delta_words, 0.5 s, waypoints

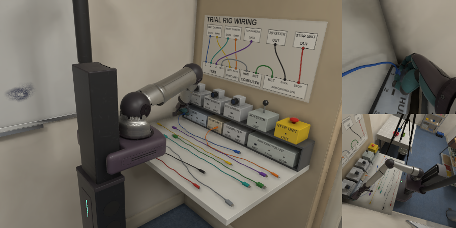R 122 638 1655, 52 73 45, -64 -1 77, 5, tips 21 32 106, 19 60 108, 6 46 62, -10 43 55, -22 42 51. Base. Camera 683, 1 36 93, 100 -4 0

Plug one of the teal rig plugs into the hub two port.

R left 5 up 5 near 3 tipaway 0 open 7t498496500i499505500m500499504r500498504l501498502
